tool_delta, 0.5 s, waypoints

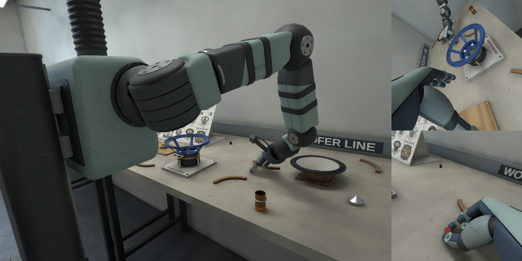R 186 336 755, -56 77 31, 47 -1 88, 3, tips 13 26 105, 14 47 106, 5 37 62, -8 34 55. L -212 178 990, 1 100 1, -92 1 39, 81, tips 13 18 100, 17 -93 103, 3 -97 101, -11 -97 98. Base. Camera 351, -2 23 97, 100 7 0

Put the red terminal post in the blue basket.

R529495479500500500498t500506498i501494499m501500494r500500496 L500499500t500500500i500497498m500501500r500499500 B500500500
